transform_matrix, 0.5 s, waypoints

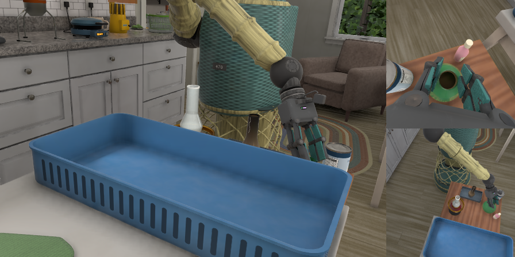R 610 463 98, 38 49 -79, 78 -62 0, 43. Camera 1442 584 441, -82 -46 -35, -50 86 5
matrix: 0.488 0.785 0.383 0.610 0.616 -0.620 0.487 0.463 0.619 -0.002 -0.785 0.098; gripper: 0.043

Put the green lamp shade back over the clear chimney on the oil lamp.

matrix: 0.487 0.785 0.384 0.610 0.615 -0.620 0.487 0.462 0.620 -0.001 -0.785 0.111; gripper: 0.033
